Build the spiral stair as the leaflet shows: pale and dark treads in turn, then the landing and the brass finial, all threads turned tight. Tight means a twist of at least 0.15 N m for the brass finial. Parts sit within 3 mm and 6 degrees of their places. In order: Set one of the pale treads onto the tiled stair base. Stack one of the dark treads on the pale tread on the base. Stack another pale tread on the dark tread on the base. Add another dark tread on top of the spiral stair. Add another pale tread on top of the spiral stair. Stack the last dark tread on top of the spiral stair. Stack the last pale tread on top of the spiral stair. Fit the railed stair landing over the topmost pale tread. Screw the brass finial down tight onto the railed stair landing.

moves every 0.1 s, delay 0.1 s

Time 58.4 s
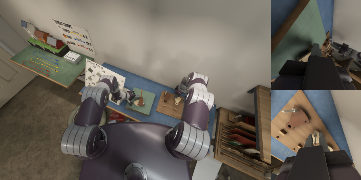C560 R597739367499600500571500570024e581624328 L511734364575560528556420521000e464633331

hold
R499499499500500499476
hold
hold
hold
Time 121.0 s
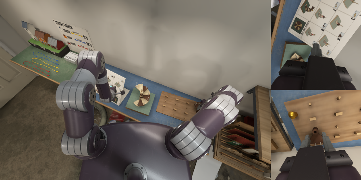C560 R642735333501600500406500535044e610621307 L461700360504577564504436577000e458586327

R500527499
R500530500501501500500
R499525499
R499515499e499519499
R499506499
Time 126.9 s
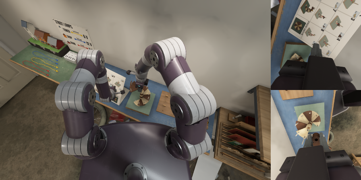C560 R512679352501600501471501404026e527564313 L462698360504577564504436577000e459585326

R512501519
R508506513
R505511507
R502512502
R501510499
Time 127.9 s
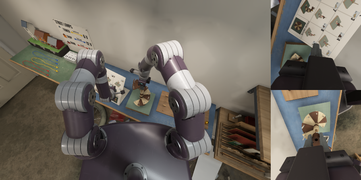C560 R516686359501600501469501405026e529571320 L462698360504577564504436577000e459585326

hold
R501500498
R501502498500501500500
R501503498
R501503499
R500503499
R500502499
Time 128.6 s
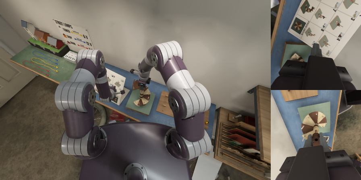C560 R516687359501600501468501405026e529572320 L462698360504577564504436577000e459585326

hold
hold
R501505498
R501512498500499501500
R501515498500498501500
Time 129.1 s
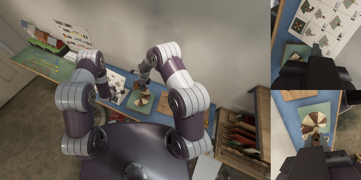C560 R516689359501600501468501405026e529573321 L462698360504577564504436577000e459585326

R501515499500497500500
R501514499501497500500
R501513499501497500500
R501509499
R501506499
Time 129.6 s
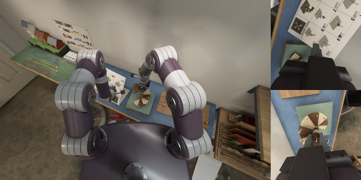C560 R516698359500600501473501404026e528579323 L462698360504577564504436577000e459585326

R501503499
hold
hold
R501499499
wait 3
R501499499500500500518
hold
hold
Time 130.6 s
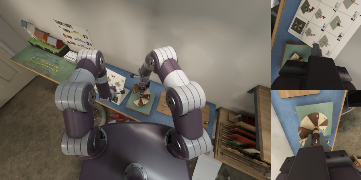C560 R516699359500600501473501404026e528581324 L462698360504577564504436577000e459585326

hold
hold
hold
R500494499
R500482499
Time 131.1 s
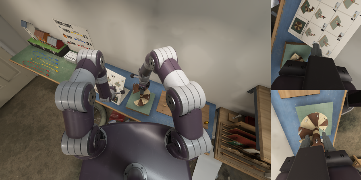C560 R516698359500600501473501404044e528581324 L461698360504577564504436577000e459585326

R500467498
R500452498
R506447496500499500496
R521454491500497500500
R538467485499495500500
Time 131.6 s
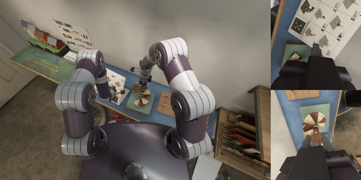C560 R518678358500600502474502403040e531567317 L462698360504577564504436577000e459585326

R554484479499492500500
R563498475499489499500
R566508474499487499500
R564514474499487499500
R562520475500486499500
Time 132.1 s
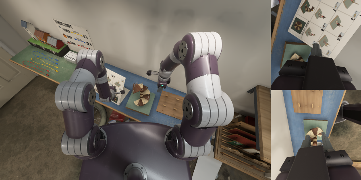C560 R546674348499600501491501400040e546557311 L461698360504577564504436577000e459585326

R561525476500485499500
R559528476500484499500
R559530476500484499500
R559530477500484499500
R560530476500484499500
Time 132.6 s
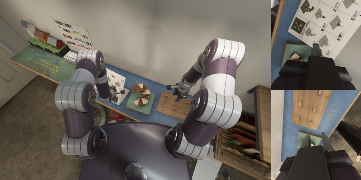C560 R578688336499600501519501402040e567564312 L461698360504577564504436577000e459585326

R559530476500484498500
R559530476500484498500
R559530476500484498500
R559530476500484499500
R560530476500485499500
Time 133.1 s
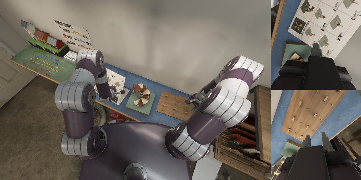C560 R608704325499600501546501411040e591578309 L461698360504577564504436577000e459585326

R559529476500486498500
R559529476500486498500
R559530476500487498500
R558530477500488498500
R552529479500490498500
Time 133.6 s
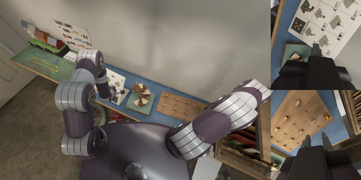C560 R638720314499600501566501425040e611597298 L461698360504577564505436577000e458585326

R538528484500494499500
R523526490500497499500
R510520495
R502514497500499498500
R500508498
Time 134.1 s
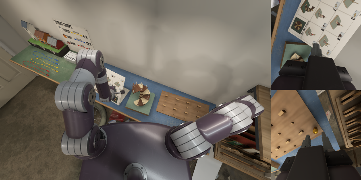C560 R653733309499600500572501430040e618616292 L461698360504577564505436577000e458585326

R499504499
hold
R499500499
hold
hold
hold
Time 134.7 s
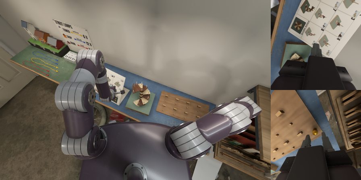C560 R653735308500600500572500431040e618618291 L461698360504577564504436577000e458585326

hold
hold
R498498499
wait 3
R497507500500496500500
R496516501500491500500
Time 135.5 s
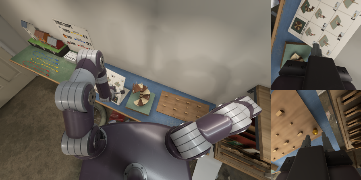C560 R653735308500600500573500431040e618618292 L461698360504577564504436577000e458585326

R497524500500490500500
R499525500501491500500
R499521499
R500512499
R499504499500500499500
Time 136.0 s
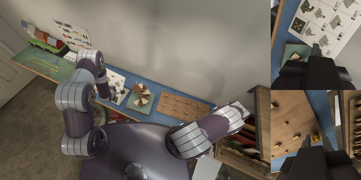C560 R652747309499600501581501442040e617630291 L461698360504577564505436577000e458585326

R499500499
hold
R500499499500500500460
hold
hold
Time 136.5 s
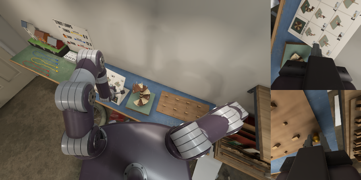C560 R652747309500600500581500442024e617632291 L461698360504577564504436577000e458585326

hold
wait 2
R498485499500495500500
R498469499500488500500
R499453500501481500500
R495446500500475500500
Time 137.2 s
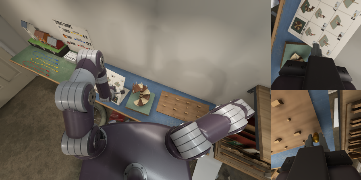C560 R651740309500600501587500451024e617625291 L461698360504577564505436577000e458585326

R483445505500468500500
R468450510500463501500
R454458516500460501500
R445465520500458501500
R440470521500455501500
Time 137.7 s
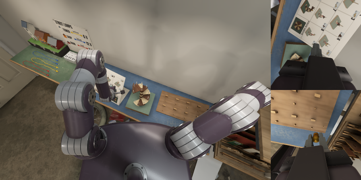C560 R638715314501600501599499511024e613597296 L461698360504577564504436577000e458585326

R439471521500454501500
R439470520500453501500
R439470520500451501500
R440470521500450501500
R440471521500449501500
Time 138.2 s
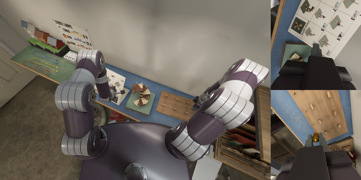C560 R607701325500600500558500581024e594578306 L461698360504577564504436577000e458585326

R440470521500449501500
R439470521501450501500
R439470521501450501500
R440471520500450501500
R440472521500452501500
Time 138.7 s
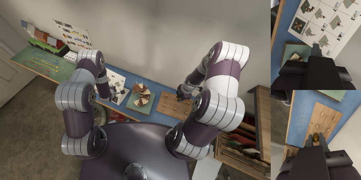C560 R577686336501600500473500596024e570565310 L461698360504577564504436577000e459585326

R440473521500453501500
R438477522500454501500
R437481523500455501500
R435487523500458501500
R435492524500461502500
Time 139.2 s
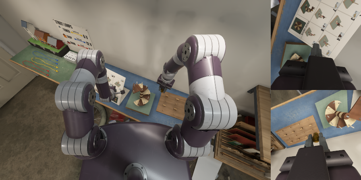C560 R546675348502600500411501546024e549558310 L461698360504577564504436577000e459585326

R436497523500465502500
R440501521500470501500
R454505516501478501500
R469509511501486501500
R484511505501493501500
